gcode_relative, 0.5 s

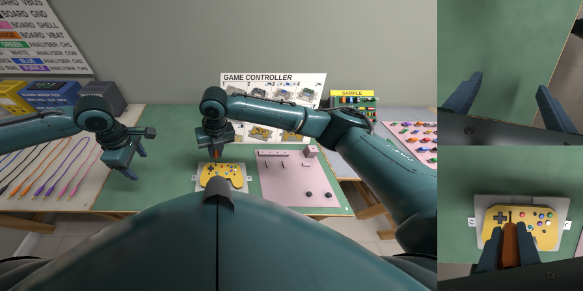R 402 9 117, 1 0 -100, 24 -97 0, 19. L 349 256 128, 0 0 -100, -100 2 0, 74. Base. Head 0 52. Camera 105 -1 535, 62 0 -78, -1 -100 0

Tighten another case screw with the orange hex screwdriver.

T1 G91 G1 X0.0 Y-0.9 Z-0.1 A-0.1 B-0.2 C-64.1 S0.0
